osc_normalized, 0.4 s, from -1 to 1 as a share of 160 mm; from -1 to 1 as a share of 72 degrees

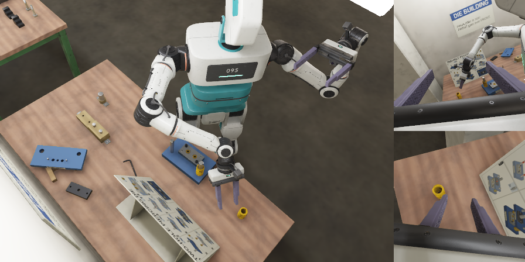R 590 -69 105, 52 7 -85, 14 -99 0, 57. L 282 251 491, 51 -85 -15, -85 -47 -22, 128. Base. Camera 964 -344 1283, -52 15 -84, 16 98 7

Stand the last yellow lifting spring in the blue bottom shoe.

[0.165, 0.358, -0.037, -0.001, -0.001, 0.165, 0.11, 0.000, 0.000, 0.000, 0.000, 0.000, 0.000, -1.00, 0.000, 0.000, 0.000]
